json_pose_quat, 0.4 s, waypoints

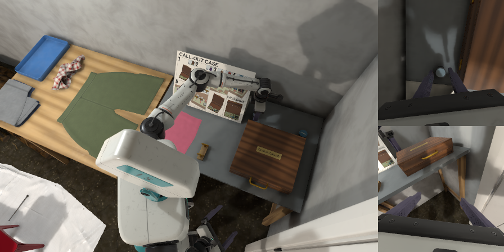R 300 -82 809, 65 51 -56, 36 -86 -37, 128. L 554 426 859, 0 0 -100, -27 -96 0, 48. Base. Camera 207 -227 2114, -1 46 -89, 99 -13 -8
{"right": {"position": [0.300, -0.082, 0.809], "rotation": [0.250, -0.880, -0.093, -0.394], "gripper": 0.128}, "left": {"position": [0.554, 0.426, 0.859], "rotation": [0.001, -0.990, 0.138, 0.000], "gripper": 0.048}, "base": [0.000, 0.000, 0.000]}

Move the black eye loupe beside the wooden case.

{"left": {"position": [0.554, 0.427, 0.856], "rotation": [0.001, -0.990, 0.138, -0.002]}}
